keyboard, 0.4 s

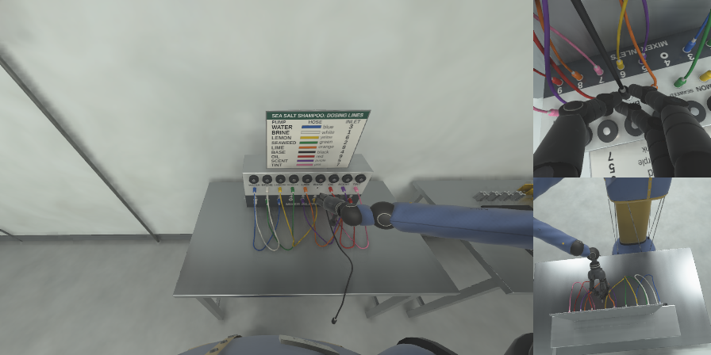R 290 690 575, -4 62 79, -95 -26 16, 0, tips 0 -11 175, 15 19 178, -15 -2 174. Base. Camera 1745, 0 68 73, 100 0 0

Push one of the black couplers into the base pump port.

> d3 f13 w34 e3 thumb 0 -1 2 index 0 1 0 middle 0 0 1
